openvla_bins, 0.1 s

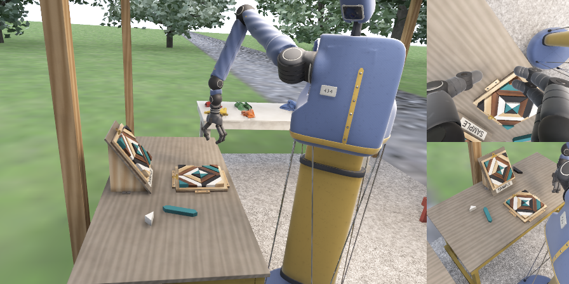R -1 -11 1892, -6 93 35, 81 25 -54, 60, tips 0 -42 167, 15 41 169, -15 41 169. Base. Camera 1659, 6 -93 -35

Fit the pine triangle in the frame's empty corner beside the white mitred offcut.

126 126 133 128 128 128 101 128 128 128 128 128 128 128 128 128 128 128 128
